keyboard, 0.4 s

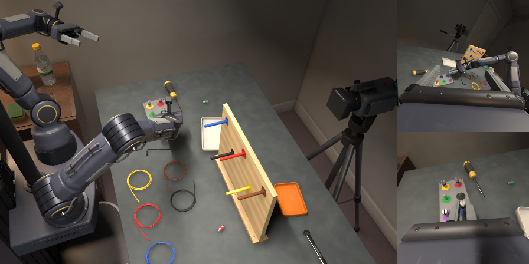R -114 1060 1042, -14 54 83, 99 0 16, 13. L -414 795 1173, 91 12 -40, -33 -39 -86, 110. Base. Camera 1123, 1 75 67, 100 -2 0

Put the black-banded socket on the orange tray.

R> a9 r37 s34 e1 x13
